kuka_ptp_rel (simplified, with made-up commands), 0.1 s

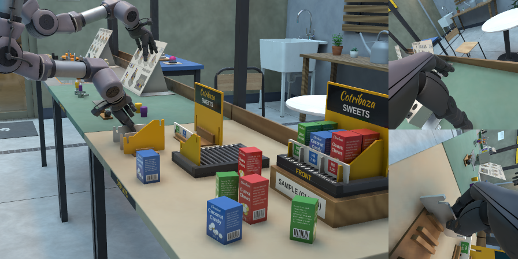R joints -23 -2 106 33 -44 -98, 359 -202 52, 53 -21 -82, 37 93 0, 0, tips 15 41 124, 21 55 125, 5 54 125, -11 40 63, -27 38 57. L joints 32 -13 74 147 64 -139, 687 99 252, 23 -4 -97, -83 -54 -17, 96, tips 15 12 123, 26 -105 124, 5 -106 125, -16 -106 122, -40 -102 103. Torso joints 652. Base. Camera -611 -1487 460, 68 69 -25, 71 -70 1

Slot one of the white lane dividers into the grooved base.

R: PTP_REL {A1 -0.33, A2 -0.15, A3 1.64, A4 -0.76, A5 -1.14, A6 0.88}
